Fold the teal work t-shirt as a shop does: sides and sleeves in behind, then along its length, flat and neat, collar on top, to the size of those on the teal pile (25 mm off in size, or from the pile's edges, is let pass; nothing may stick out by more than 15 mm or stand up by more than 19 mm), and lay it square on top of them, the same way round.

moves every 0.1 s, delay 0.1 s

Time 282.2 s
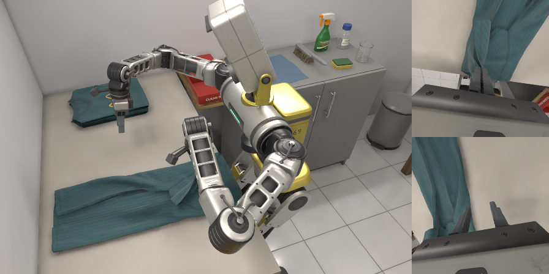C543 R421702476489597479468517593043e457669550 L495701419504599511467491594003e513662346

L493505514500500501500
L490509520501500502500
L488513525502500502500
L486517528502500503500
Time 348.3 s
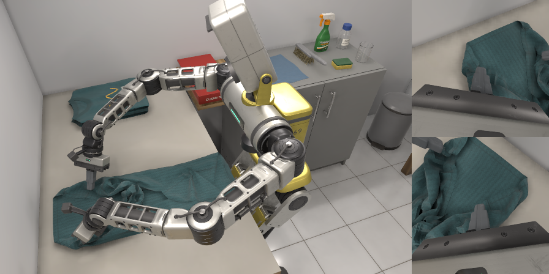C543 R396733431485587454405500530000e446674514 L400733388444580521535500594000e500678360

hold
hold
hold
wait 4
R499504494501495500540 L496504506500504499540
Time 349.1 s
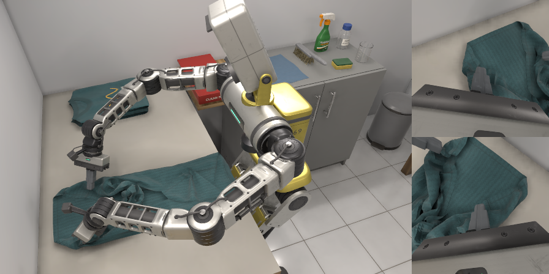C543 R396733431485587454405500530000e446674514 L400733388444580521534500594000e500678360

R498508489502491499500 L493508510499507498500
R499513490502494499500 L493513507499504498500
R499515496502498500500 L496516503499501498500
R500515500 L500515500
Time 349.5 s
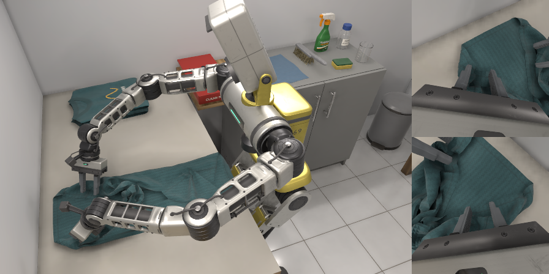C543 R396737428490589455402500522040e447678507 L397737391447582523540500592040e496681366

R500513502 L502512499
R500508502 L502509498
R500505502 L501505499
hold
